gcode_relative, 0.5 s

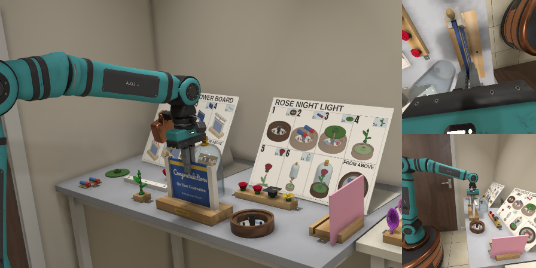R 700 0 136, 0 -1 -100, -100 -1 0, 4. Camera -245 -1061 595, 67 70 -25, 71 -70 -9

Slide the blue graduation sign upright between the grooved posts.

G91 G1 X0.0 Y0.0 Z0.0 A0.2 B0.0 C0.0 S30.3
